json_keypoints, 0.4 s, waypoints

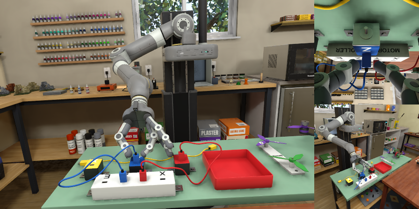R 619 -288 77, 78 -10 -62, 15 99 3, 26, tips 0 -25 176, 30 104 171, 0 24 178, -30 107 171. Base. Camera 1178 -261 354, -97 8 -23, 10 99 -6
{"arm": {"points": [525.7, -275.4, 151.8, 615.3, -310.3, 76.5, 622.2, -265.1, 77.7], "thumb": [0.0, -25.4, 175.5], "index": [30.3, 104.3, 171.1], "middle": [0.0, 23.6, 178.0], "ring": [-30.3, 106.7, 170.7]}, "base": [0.0, 0.0, 0.000]}

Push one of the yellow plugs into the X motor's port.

{"arm": {"points": [505.8, -267.1, 210.6, 596.2, -302.5, 135.9, 601.9, -254.0, 135.9], "thumb": [0.0, -26.7, 175.5], "index": [30.3, 123.2, 158.0], "middle": [0.0, 24.9, 178.0], "ring": [-30.3, 124.0, 157.3]}, "base": [-0.2, 0.0, 0.000]}
